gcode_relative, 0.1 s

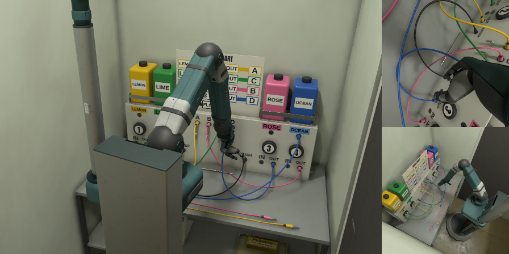R 582 -79 189, 40 -64 -66, 39 77 -51, 27, tips 16 18 124, 15 76 125, 7 44 74. Base. Camera -816 -519 1072, 80 39 -45, 45 -89 1

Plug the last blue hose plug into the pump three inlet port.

G91 G1 X-16.3 Y20.3 Z-8.1 A4.2 B0.4 C-4.6 S26.9
